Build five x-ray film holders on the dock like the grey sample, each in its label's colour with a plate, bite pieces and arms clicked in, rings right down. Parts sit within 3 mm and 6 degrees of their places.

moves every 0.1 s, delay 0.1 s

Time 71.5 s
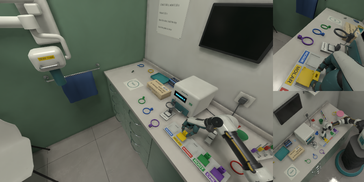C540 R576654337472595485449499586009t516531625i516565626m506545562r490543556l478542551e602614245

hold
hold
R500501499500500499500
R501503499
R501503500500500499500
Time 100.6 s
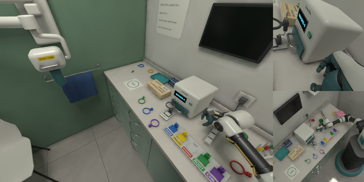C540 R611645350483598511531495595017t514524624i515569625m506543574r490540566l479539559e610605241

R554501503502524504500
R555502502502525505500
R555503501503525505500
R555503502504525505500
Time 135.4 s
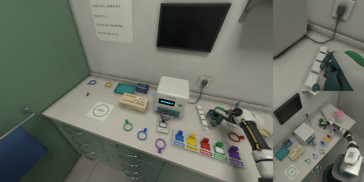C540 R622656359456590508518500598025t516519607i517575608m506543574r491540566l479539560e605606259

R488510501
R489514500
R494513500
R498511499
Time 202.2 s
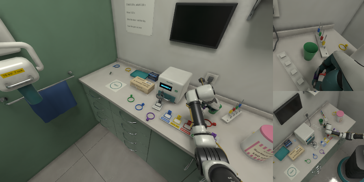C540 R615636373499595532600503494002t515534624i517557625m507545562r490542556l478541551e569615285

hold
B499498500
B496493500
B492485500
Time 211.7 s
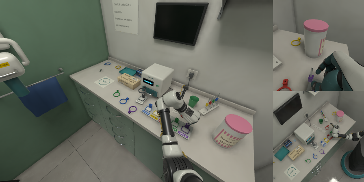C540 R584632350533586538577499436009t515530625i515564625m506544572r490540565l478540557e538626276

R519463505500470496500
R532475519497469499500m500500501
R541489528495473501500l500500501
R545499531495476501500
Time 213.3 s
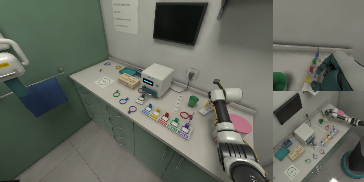C540 R636638386481592535589501546009t515530625i515564625m506544574r490540566l479539559e586604286

hold
hold
R497508503501498500500
R495517506501496500500
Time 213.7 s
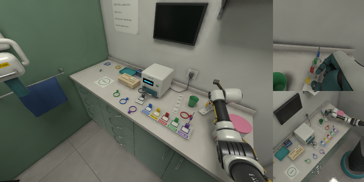C540 R636638386481592535589500546009t515530625i515564625m506544574r490540566l479539559e586604286

R493521508501496500500
R494518507
R495513504501499499500
R496508502
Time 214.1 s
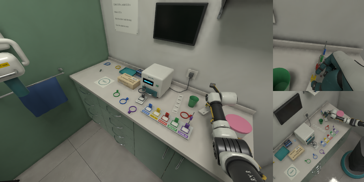C540 R635646389480591535586500550009t515530625i515564625m506544574r490540566l479539559e583603289

R498503500
hold
hold
hold
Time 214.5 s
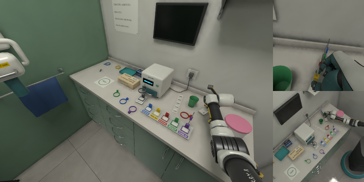C540 R634649390480591535586499551009t515530625i515564625m506544574r490540566l479539559e582603290

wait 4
Rt500506500i501495500
hold
Rt500506500i501495500
Rt500501500i500498500
Rt500505498i500495498
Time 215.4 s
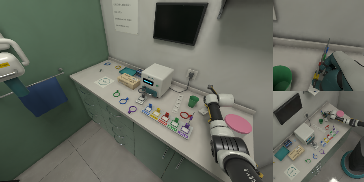C540 R634649390480591535586499551002t515534625i516560626m506544574r490540566l479539559e582603290

Rt500509497i501491497m500500497r500500498l500500498
Rt501512496i502489496r500500497l501500497
Rm500500497r500500497
R499495498i502489496m500500497r500500497l501501498
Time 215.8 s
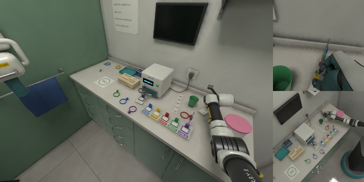C540 R634649390480591535586499551001t515535624i516559625m506544571r490540563l479539556e582603290

R498490499m500500497r500500497l500500498
R498485499500500500500m500500497r500500497l500500498
R498482499
R498485499m500500497r500501497l500501498
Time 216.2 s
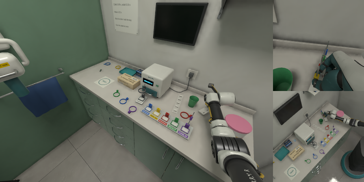C540 R634645390480591535586499551001t515535624i516558625m507544568r490540560l479540554e582603289

R498491499
Rm500500497l500501498
Rm500500497r500501498l500501498
hold
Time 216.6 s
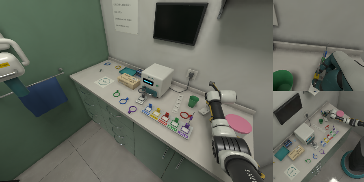C540 R634643390480591535586499551001t515535624i516558625m507544564r490541557l478541552e582603289

R498496499
R496491498499502500500m500501499r499502499
R491485498498505501500
R481485495497511503500
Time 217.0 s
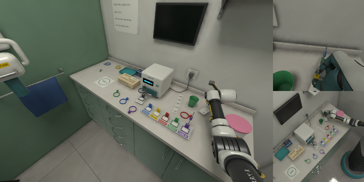C540 R632641390481592535588501548001t515535624i516558625m507545563r490543556l478542551e582603290

R472487492496518504500
R466492489495524504500
R462493488496528504500
R461494488498528503500
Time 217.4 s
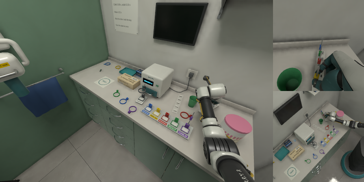C540 R620637387486593535598508518001t515535624i516558625m507545562r490543556l478542551e573608291

R462493488499526502500
R466493491500521501500
R472494494500516501500
R484496497500509501500
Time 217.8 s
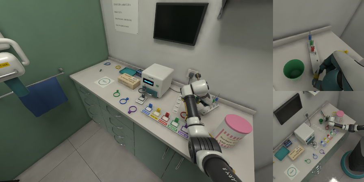C540 R607635383496592538599510487001t515535624i516558625m507545562r490543556l478542551e562610293

hold
R499498499
hold
hold
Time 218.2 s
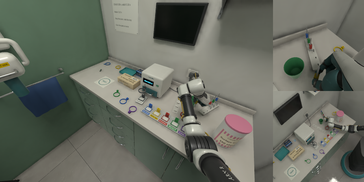C540 R606635383496592538598511484001t515535624i516558625m507545562r490543556l478542551e561609294

B500500505
B500499519
R498498499 B501498536
Rt502512497 B501497548
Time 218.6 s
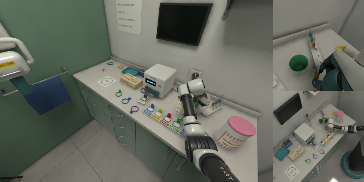C540 R606635383496592538598511484001t515535624i516558625m507545562r490543556l478542551e561609294

B501497550
B501498543
B501499528
hold
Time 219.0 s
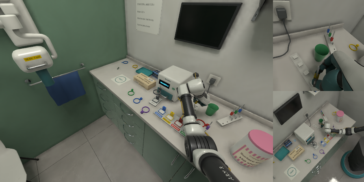C540 R605635383496593538598511484001t515536625i516559625m507545562r490543556l478542551e560609293

hold
hold
hold
hold
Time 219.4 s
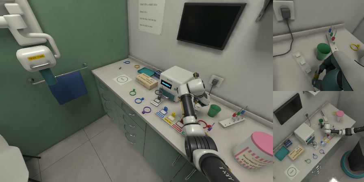C540 R606635383496592538598511484001t515536625i516559625m507545562r490543556l478542551e561610294

hold
hold
hold
hold
R491498497500505499500
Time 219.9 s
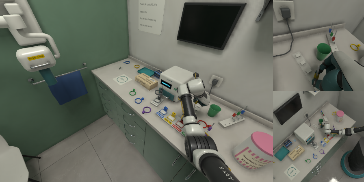C540 R606635383496592538598511484001t515536625i516559625m507545562r490543556l478542551e561609294

R481498496500511498500
R468498495501518498500
R458497493501523497500
R450498491501528495500
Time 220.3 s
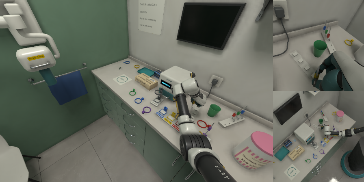C540 R597635382505592538594509466001t515536625i516559625m507545562r490543556l478542551e550608296

R447498490502530494500
R450499490502528494500
R459499490502522495500
R472502492501516496500
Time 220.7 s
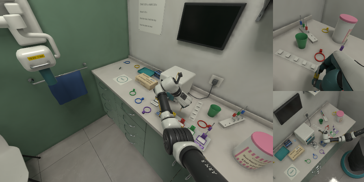C540 R578635378528590534574503432001t515536625i516559625m507545562r490543556l478542551e536602301

R483504495501510498500
R492503497
R496500498500501500500
hold
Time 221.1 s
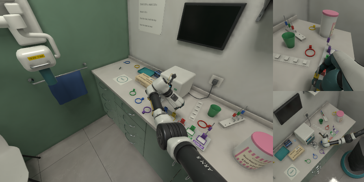C540 R572636376534589531565502424001t515536625i516559625m507545562r490543556l478542551e533600302

hold
R499498499
R499499499
R500501499
R500503499
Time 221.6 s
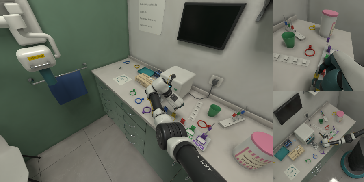C540 R571637376534589531565502424001t515536625i516559625m507545562r490543556l478542551e533599302

R500504498
R499503498
R499503498
R499503499
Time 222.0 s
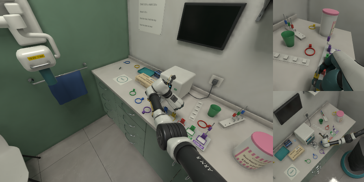C540 R572639376534589531565502424001t515536625i516559625m507545562r490543556l478542551e533600302

R499503499
R499502499
R499503499
hold
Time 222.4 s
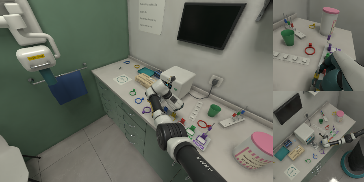C540 R572641376534589531565502424001t515536625i516559625m507545562r490543556l478542551e533600302

R499500499
hold
hold
R499500498t503515494i502487495m500500501
R498503498t504524490i504478491r500500501l500500501
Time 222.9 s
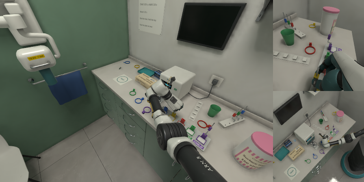C540 R572642376534589531565502424001t516536625i516559625m507545563r490543556l478542551e533600302

R498505498t504530486i505472487
R498508498500500500500i506472486
R497510498i506471486r500500499
R497511498m500500499l501500499
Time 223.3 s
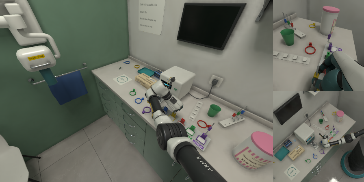C540 R572642377535588532565502424000t517537624i516558625m507545563r490543557l478542552e533600302

R497508498
R497504498
hold
hold
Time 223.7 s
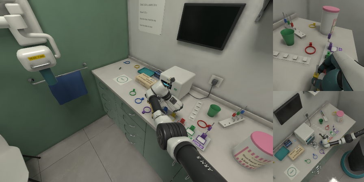C540 R572642377535588532565502424000t517537624i516558625m507545562r490543556l478542551e533600303

R499498499500500500500
hold
hold
hold
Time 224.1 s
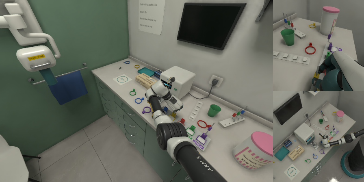C540 R572642377535588532565502424000t516537624i516558625m507545562r490543556l478542551e533600302

R499498499
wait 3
Rt503528487i505472487
Rt501514495i502486495
Rt500499500i499500500
Rt500498500i499502500
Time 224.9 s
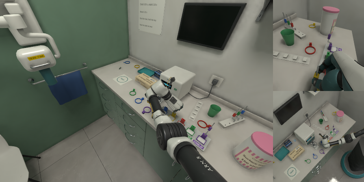C540 R572642377535588532564502424001t516536624i516559625m507545562r490543556l478542551e533600302

Rt500496500i499504500
Ri500504500
hold
Rt500497500i500501500m500500502r500498503l500499501
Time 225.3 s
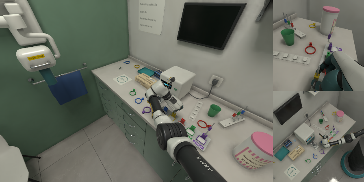C540 R572642377535588532565502424007t516532624i515564626m507545562r490543556l478542551e533600302

Rm500499507r500498506l501498505
R497495496m500499505r500499505l500499504
R493492493500500501500t500499500m499499507r500500503l500499503
R491485487498497499500t499500500m499500505r500500502l500500502
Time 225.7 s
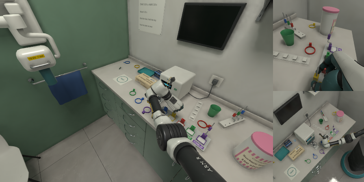C540 R571641375534588532565502424009t516530624i515564626m507544569r490541561l478540555e533601301

R494479481496493497500m500500505r500500502
R505480476495489496500r500500502l500500502
R520486473493486497500m500500502r500500502
R535492474493484499500r500500502l500500502
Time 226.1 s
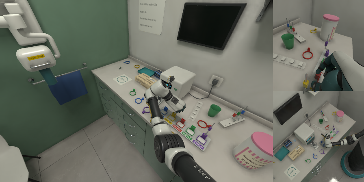C540 R573634367533589530575494434009t515530624i515564626m507543574r490541564l478540557e533612292

R547495478494483501500r500500502
R552496484496483502500l501500501
R554496489498483502500
R553495493499484502500l501499501
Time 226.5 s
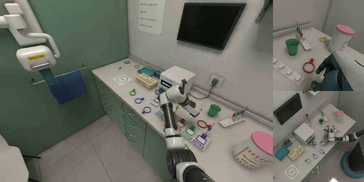C540 R591633360524592531588493452009t515530624i515564626m506543574r490541566l478540559e543620285

R554494494499485502500
R554495496499486501500
R554496496499487501500
R554497496498487501500
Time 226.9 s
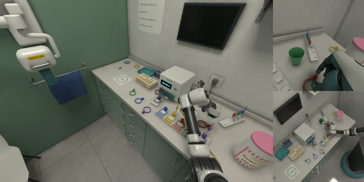C540 R616632359514593534597495475009t515530624i515564626m506543574r490541566l479539560e569621277

R554498495498488501500
R553501495498489501500
R554502494497489502500
R554503495497488503500
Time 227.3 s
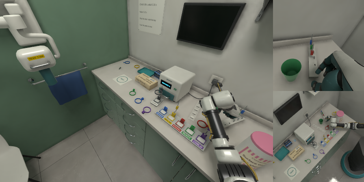C540 R638633357505595532600497492009t515530624i515564626m506543574r490541566l479539560e589615270

R554504496498487503500
R552505498500486503500
R550503501503484502500
R542501505505484502500
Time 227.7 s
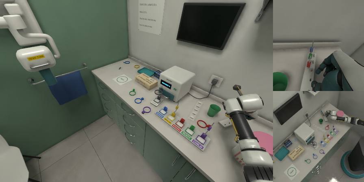C540 R660636357494595531599502513009t515530624i515564626m506543574r490541566l479539560e602605266

R531501508506486501500
R518502510506490500500
R509504509506494499500
R502504506504497499500
